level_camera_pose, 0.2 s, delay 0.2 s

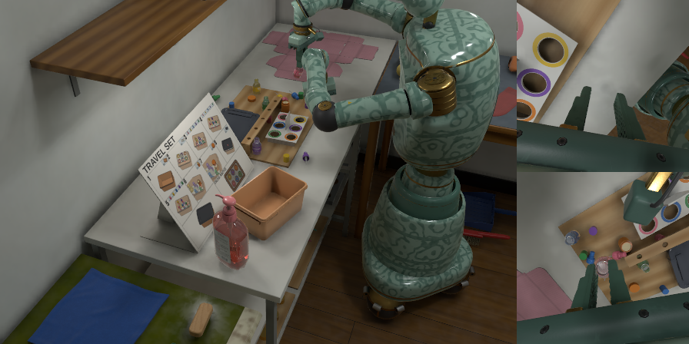R 145 915 1768, 0 100 -1, -60 -1 -80, 16. L 214 1027 1614, 17 98 4, 98 -17 4, 32. Base. Camera 1898, -1 63 78, 100 2 0
R536729692500600499440499420016 L553757654517598504598483504032 B500500500

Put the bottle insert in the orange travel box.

R550729709501600499444500417000 L533750652507600501598494481029
